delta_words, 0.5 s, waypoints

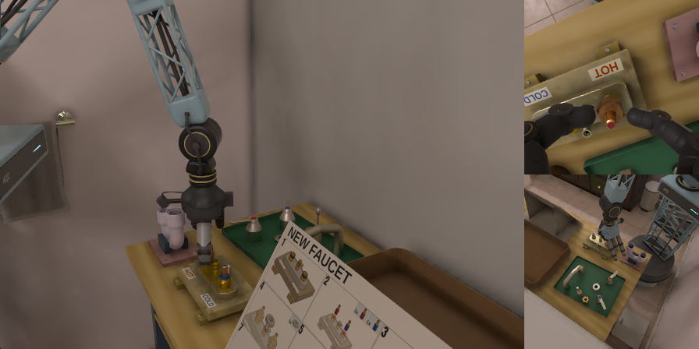R -133 573 973, -1 100 0, -7 0 100, 36, tips 0 -31 158, 30 123 158, 0 28 160, -30 123 158. Camera 1453, 0 36 93, 100 1 0

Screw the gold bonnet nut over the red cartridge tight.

R right 0 cw 1 close 10t500505500i500501499m500495500r500501499
